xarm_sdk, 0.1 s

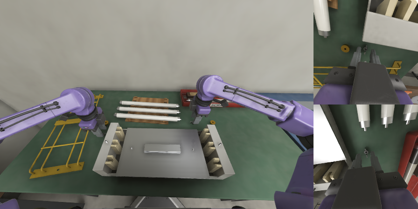R 462 -200 42, 0 0 -100, 100 -2 0, 30. L 395 266 35, 0 0 -100, -100 2 0, 29. Base. Head 0 46. Camera 131 0 489, 70 0 -72, 0 -100 0
right.set_servo_cartesian([462.5, -200.2, 42.2, 180.0, 0.1, 88.8])
right.set_gripper_position(267)
left.set_servo_cartesian([395.2, 266.0, 34.8, 179.9, 0.0, -91.1])
left.set_gripper_position(267)
base.move(0.0, 0.0, 0.0)
head.move(-0.1, 45.8)

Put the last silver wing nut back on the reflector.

right.set_servo_cartesian([463.7, -201.1, 26.2, 180.0, 0.1, 89.0])
left.set_servo_cartesian([395.3, 266.0, 20.8, 180.0, 0.0, -90.8])
base.move(-0.1, 0.0, 0.0)
head.move(-0.2, 45.8)
